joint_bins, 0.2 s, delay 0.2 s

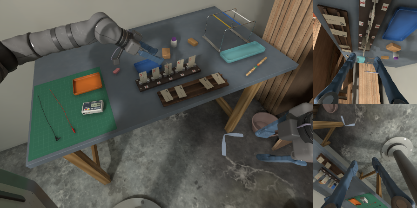R joints 120 60 -122 117 122 -74 138, 490 -252 181, 15 21 -97, -89 -39 -22, 44. L joints 66 54 -69 98 -125 55 -5, 683 227 147, 60 -39 -70, 55 83 0, 56. Camera 205 -152 609, 45 39 -80, 58 -81 -7

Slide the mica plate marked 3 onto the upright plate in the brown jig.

done
